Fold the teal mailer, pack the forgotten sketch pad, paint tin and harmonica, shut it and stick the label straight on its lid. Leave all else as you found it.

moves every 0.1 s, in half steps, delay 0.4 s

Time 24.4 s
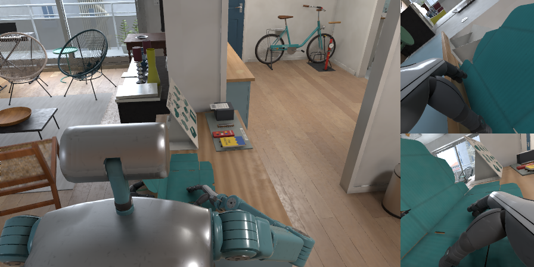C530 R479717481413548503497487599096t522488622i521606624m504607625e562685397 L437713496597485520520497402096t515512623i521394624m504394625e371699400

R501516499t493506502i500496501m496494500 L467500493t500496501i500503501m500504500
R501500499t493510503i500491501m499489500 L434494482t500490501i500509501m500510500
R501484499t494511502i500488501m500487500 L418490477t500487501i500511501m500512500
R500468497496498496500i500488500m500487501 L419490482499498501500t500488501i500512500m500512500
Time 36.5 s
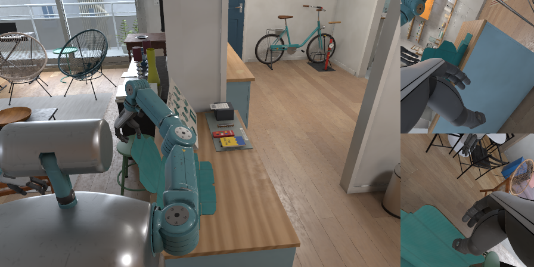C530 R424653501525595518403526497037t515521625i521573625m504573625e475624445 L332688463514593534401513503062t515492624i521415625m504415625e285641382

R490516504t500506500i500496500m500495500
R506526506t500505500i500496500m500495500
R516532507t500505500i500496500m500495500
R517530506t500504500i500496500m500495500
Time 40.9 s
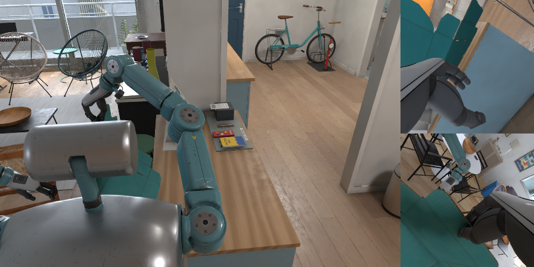C530 R409618472499599517400500492000t516541624i520553625m505552626e487603435 L348688454512593535401513498062t515492624i521415625m504415625e306641371

B486438522
B485435522
B484434523
B484432524
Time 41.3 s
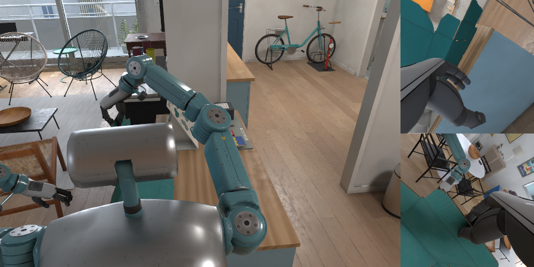C530 R427618466498599517401500486000t516541624i520553625m505552626e507603434 L367688444510593535401513492062t515492624i521415625m504415625e330641359

B484432524
B484432523
B484433523
B485434523
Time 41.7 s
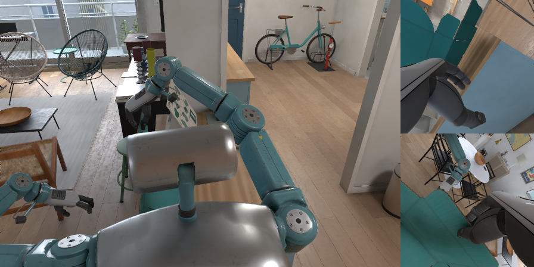C530 R449618460497599517402500479000t516541624i520553625m505552626e531603434 L391688434507593536402513485062t515492624i521415625m504415625e360641346

B485436522
B486438521
B486442520
B487446519
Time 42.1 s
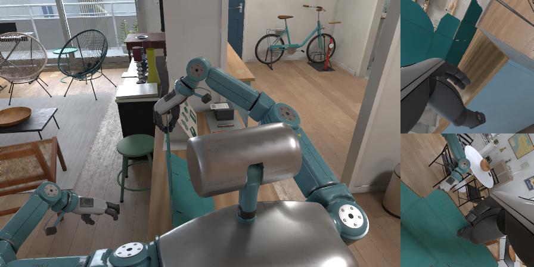C530 R472618456495599517404500472000t516541624i520553625m505552626e555603436 L416688425504593536403513478062t515492624i521415625m504415625e391641336

B488450518
B489454516
B490459514
B491465512
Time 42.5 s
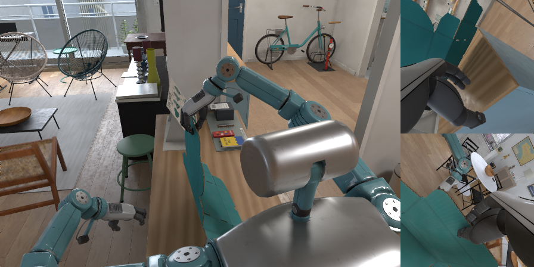C530 R492618453494599516406500466000t516541624i520553625m505552626e576603439 L438688420502593537405513472062t515492624i521415625m504415625e419641328

B493471510
B494476508
B496483506
B497489504
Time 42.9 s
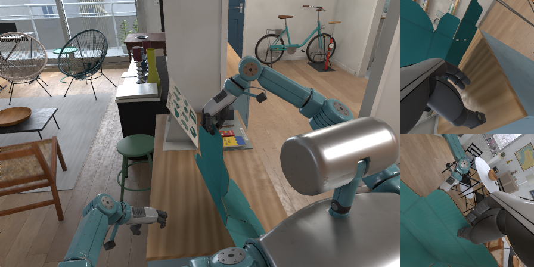C530 R507618453493599516408500461000t516541624i520553625m505552626e591603442 L454688417500593537406513467062t515492624i521415625m504415625e439641324

hold
B500497502
B500494506
B500488510
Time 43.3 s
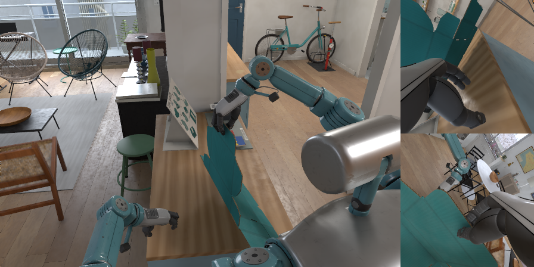C530 R513618453493599516409500460000t516541624i520553625m505552626e598603443 L461688415500593537407513465062t515492624i521415625m504415625e448641323

B500482515
B500476519
B500471523
B501467527
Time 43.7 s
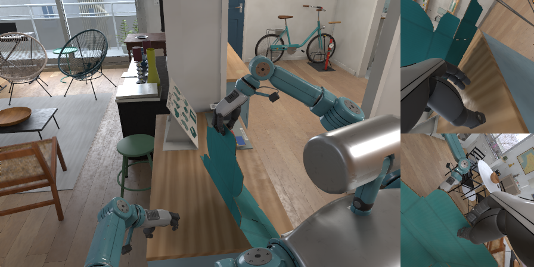C530 R513618452493599516409500458000t516541624i520553625m505552626e598603445 L462688414499593537408513464062t515492624i521415625m504415625e451641322

B501463531
Rt504540475i498475486m500484490 B501458535
B501454538
B501450541
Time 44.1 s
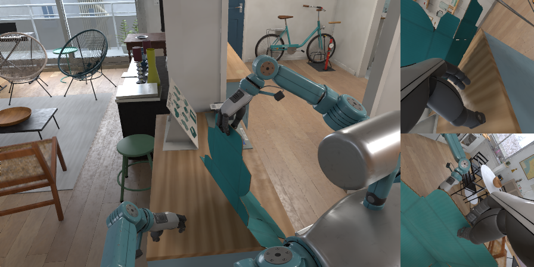C530 R517618452492599515412500452000t516541624i520553625m505552626e603603451 L469688411497593536411513457062t515492624i521415625m504415625e464641318

Rt504540476i497476487m501485491 B501446544
B502443547
B502440550
B502437552
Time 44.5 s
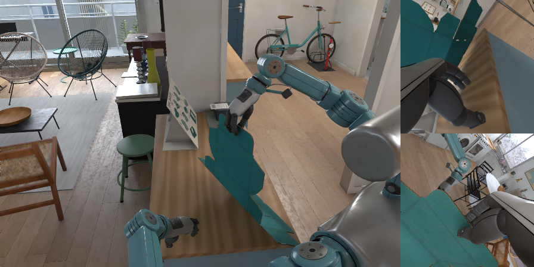C530 R523618452490599514419500442000t516541624i522553625m504552626e609603461 L480688406492593536416513447062t515492624i521415625m504415625e487641313

B502435554
B503433556
B503431557
B503430558
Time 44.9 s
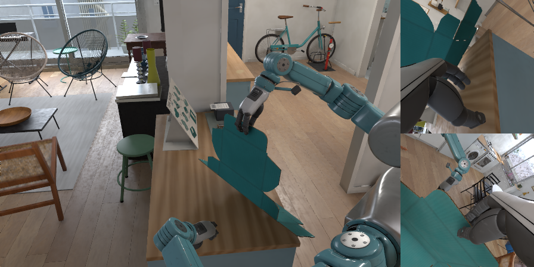C530 R532618454488599512429500430000t516541624i522553625m504552626e614603476 L497688401487593534425513435062t515492624i521415625m504415625e517641310

B503429559
B503429559
B503429559
B503429559
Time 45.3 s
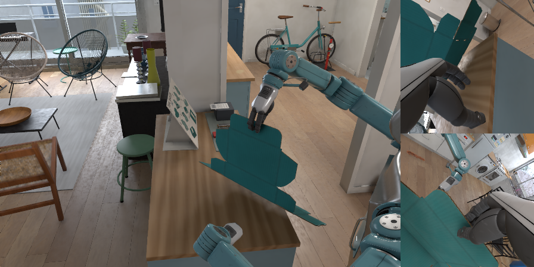C530 R541618457486599510443500418000t516541624i522553625m504552626e618603493 L516688399481593531438513422062t515492624i521415625m504415625e552641313

B503429559
B503430558
B503432556
B503434554
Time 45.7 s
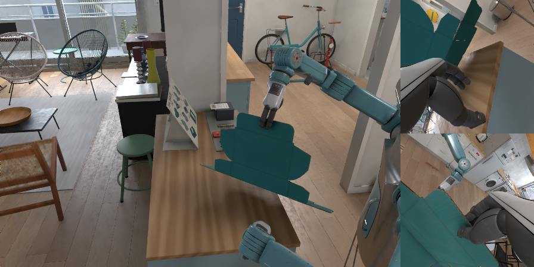C530 R549618463484599507459500409000t516541624i522553625m504552626e619603512 L535688400475593527454513412062t515492624i521415625m504415625e587641323

B502436553
B502439551
B502441549
B502444546
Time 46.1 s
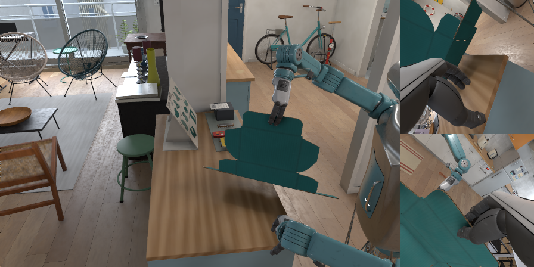C530 R556618469483599504475500403000t516541624i522553625m504552626e616603530 L554688406471593522470513406062t515492624i521415625m504415625e618641338

B501448543
B501453539
B501457536
B501461533
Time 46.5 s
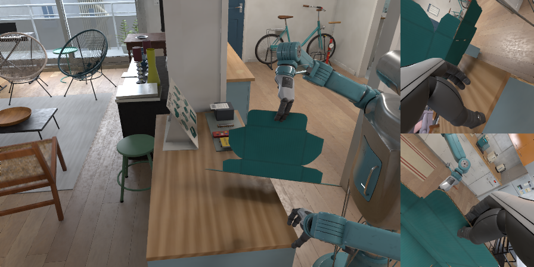C530 R561618476483599502491500400000t516541624i522553625m504552626e611603545 L569688412468593518485513402062t515492624i521415625m504415625e643641356

B501465529
B500469525
B500474521
B500480517
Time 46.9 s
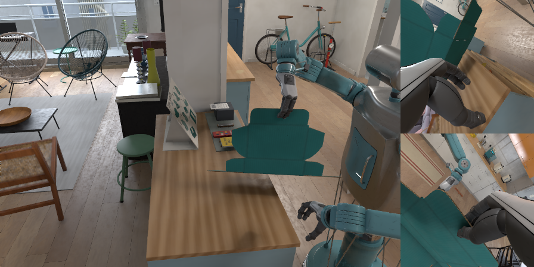C530 R565618481483599500502500400000t516541624i522553625m504552626e606603556 L579688419466593514496513401062t515492624i521415625m504415625e659641371

B500485512
B500490508
hold
hold
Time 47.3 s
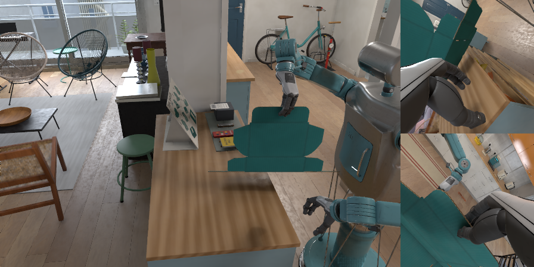C530 R566618484483599498509500400000t516541624i522553625m504552626e602603562 L585688424465593511503513401062t515492624i521415625m504415625e668641382

hold
hold
hold
hold
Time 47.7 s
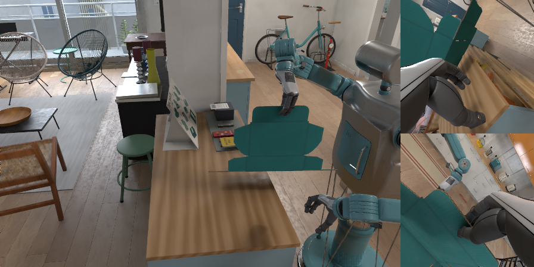C530 R566618485483599498511500401000t516541624i522553625m504552626e601603563 L586688424465593511505513401062t515492624i521415625m504415625e670641384

hold
R500500511500520500500
R499502524500542500500
R497500531500550500500
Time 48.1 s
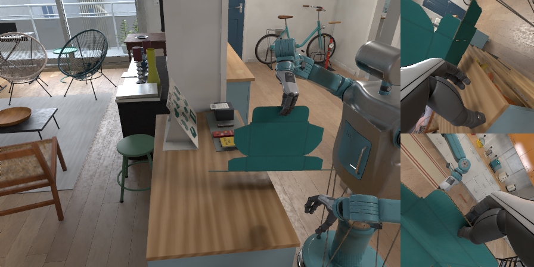C530 R566618485483599498511500401000t516541624i522553625m504552626e601603563 L586688424465593511505513401062t515492624i521415625m504415625e670641384

R497500528500550500500
R497500525500550500500
R496502527500550500500e516472530
R497502528500550500500
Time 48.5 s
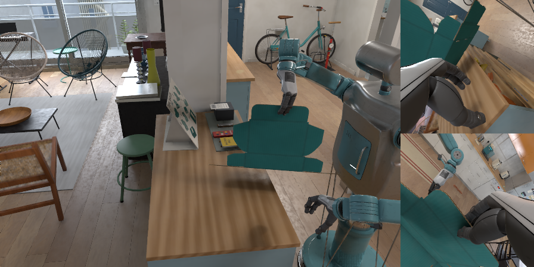C530 R566618489483599503486500401000t516542624i522553625m504552626e601601571 L586688424465593511505513401062t515492624i521415625m504415625e670641384

R497500528500550500500
R496500527500550500500
R496500527500550500500
R496502527500550500500
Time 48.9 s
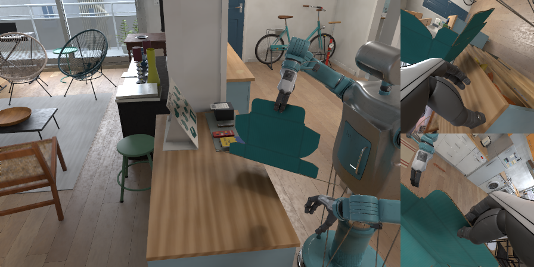C530 R565619495485598509451500413000t516542624i522553625m504552626e603596577 L586688424465593511505513401062t515492624i521415625m504415625e670641384

R494504525500550500500e518476493
R493512518500550500500e516480484
R490520513500550500500e510488476
R484532507501548499500e504498467
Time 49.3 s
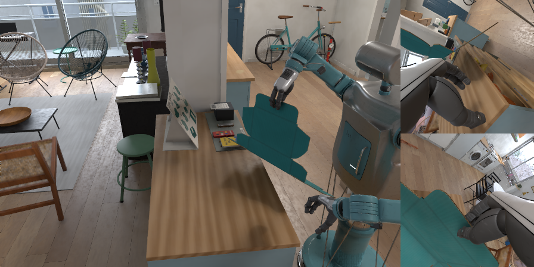C530 R564619502489598513422500438000t516542624i522553625m504552626e607591578 L586688424465593511505513401062t515492624i521415625m504415625e670641384

R479542501500544500500e499506462
R469554497500536500500e490518465
R459564496500524500500e482528470
R452570494500512500500e477536477
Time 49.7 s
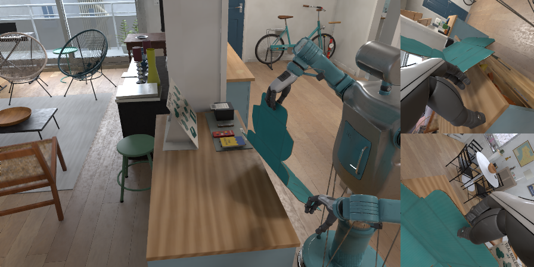C530 R562623505495598517405500470000t516542624i522553625m504552626e609588574 L586688424465593511505513401062t515492624i521415625m504415625e670641384

R448568493e476540482 L497502508
R452556494e479536482 L486512551499500493500
R459544496e484530487 L473522598497498486500
R460538497 L467526620497498483500
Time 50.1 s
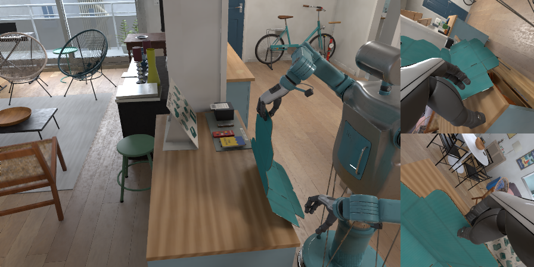C530 R554637504498599517401500490000t516542624i522553625m504552626e606594567 L586688424465593511505513401062t515492624i521415625m504415625e670641384

R460536497 L467524623497498483500
R462534496e483542486 L467522623496498487500
R463534494e482548484 L469520624494498492500
R465532496e486544483 L469518624493498496500
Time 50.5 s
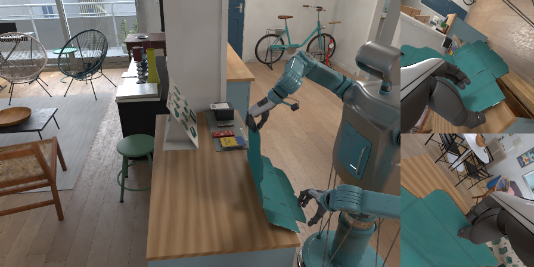C530 R545647503499599517401500490000t516542624i522553625m504552626e602601564 L582692442473596509506511401062t515492624i521415625m504415625e658645386

R467526499e490540484 L469518624493498496500e408506564
R469526497e492540483 L469516624493498496500e409504574
R469524497t503539477i497475486e494538480 L469516622493498496500e414504583
R469526497e497536477 L472522616494498497500e425508586
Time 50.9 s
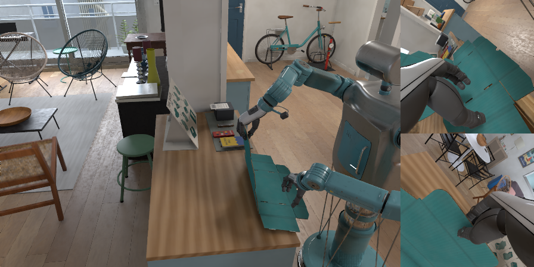C530 R536655502499599517401501490000t516542624i522553625m504552626e598611560 L575697468481598504508506401062t515492624i521415625m504415625e638649396

R472524497e500528477 L475526602494498497500
R484520496 L483540571497498497500
R497516497i498473485m502483490 L490548541500500497500
L497536517
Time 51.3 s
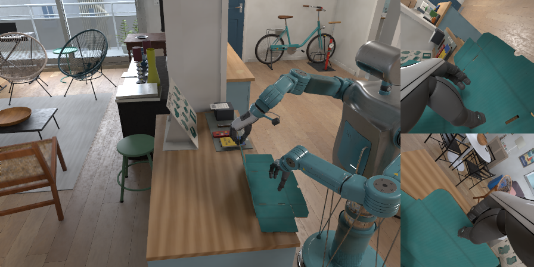C530 R529659502498599517401500490000t515542624i521554625m504553626e597619556 L568701495484599498510500400062t515492624i521415625m504415625e619650414

R503514497
hold
hold
hold
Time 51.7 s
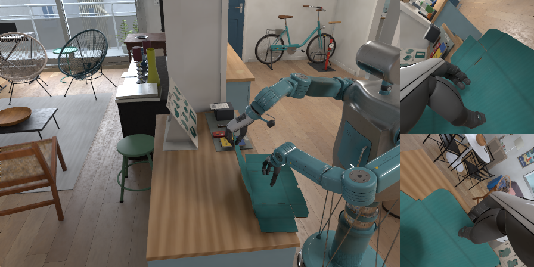C530 R527660502498598517401499490000t514543624i521554625m502553626e598620553 L566709506486599497510498401062t515492624i521415625m504415625e613654425

Rt505537478
L497500497
hold
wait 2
R510510493501496499500
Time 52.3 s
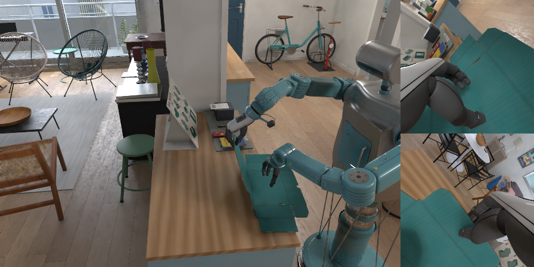C530 R527660502497598517401499490000t514543624i521554625m502553626e598620553 L566709506486599497510499401062t515492624i521415625m504415625e614654425

R513508487501492499500
R516508484500490497500
R514504486499490499500 L500498500
R516506487500490500500
R514508489500492500500
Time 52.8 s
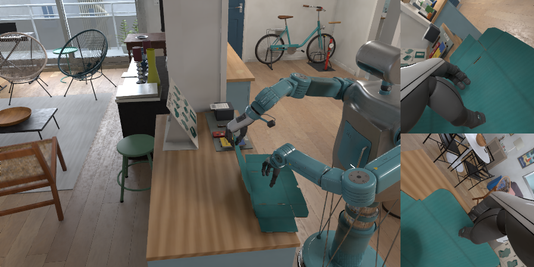C530 R528661501497598518401500488000t514543624i521554625m502553626e597620554 L566709505486599497510499401062t515492624i521415625m504415625e614654425

R510510490500494500500
hold
hold
R503506500
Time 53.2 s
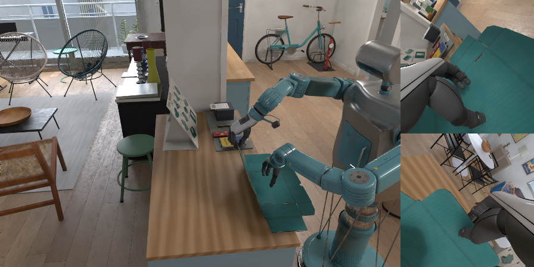C530 R530661498496598517402500481000t514543624i521554625m502554626e597620555 L566709505486599497510499401062t515492624i521415625m504415625e614654425

Rt505536479i498472484m503482489
R497502500
R490500501499502499500
R487502501499504499500
